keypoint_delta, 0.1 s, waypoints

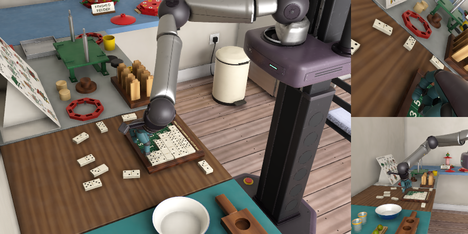R -92 832 981, 0 100 0, -51 0 86, 25, tips 16 19 108, 16 75 108, 6 44 74, -10 40 66, -21 39 59. Base. Camera 869, 2 58 81, 100 -3 0

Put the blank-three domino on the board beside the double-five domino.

R434500460499500505502500496t500502498i501495499m500500499r500500501l501500501 B500500500
